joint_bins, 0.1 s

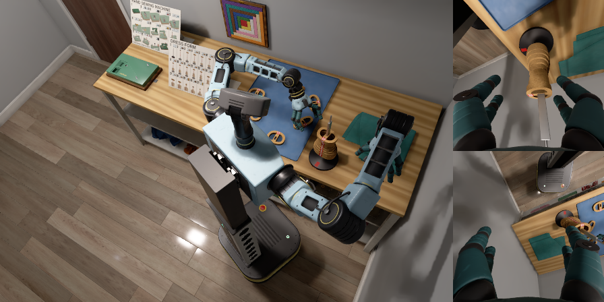R joints 15 134 11 108 -40 100 110, 332 -341 492, 0 0 -100, 0 100 0, 112, tips 19 -66 131, 19 66 131, -19 66 131, -19 -66 131. L joints 93 51 -97 116 -70 55 52, 410 41 246, -4 -58 -81, 100 -10 2, 86, tips 18 51 131, 19 -51 131, -19 -51 131, -19 51 131. Torso joints 756. Base. Camera -243 -554 1504, 19 49 -85, 79 -59 -16

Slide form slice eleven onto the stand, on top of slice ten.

128 128 128 128 128 128 128 255 128 128 128 128 128 128 128 128 128 128 128 128 123 122 130 115 134 146 95 198 128 128 128 128 128 128 128 128 128 128 128 128 128 128 128 128
